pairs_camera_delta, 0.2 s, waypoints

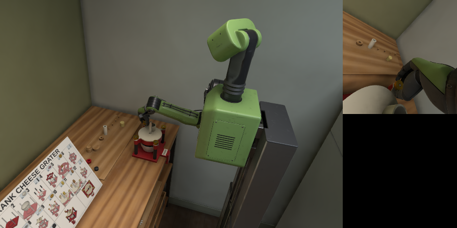R -154 48 1434, 5 74 67, -58 -52 62, 22, tips 11 27 124, 24 63 125, 6 65 125, -10 40 64. Base. Camera 1849, 9 -83 -56

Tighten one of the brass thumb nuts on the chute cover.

position x=+1 y=-1 z=+0 rotation rx=-3.0 ry=+4.6 rz=+7.0 grip=-16 thumb thumb_x=+7 thumb_y=+25 thumb_z=-8 index index_x=-2 index_y=-11 index_z=-3 middle middle_x=-1 middle_y=-12 middle_z=-4 ring ring_x=+0 ring_y=+0 ring_z=-3 | base forward=+0 left=+0 turn_left=+0.0
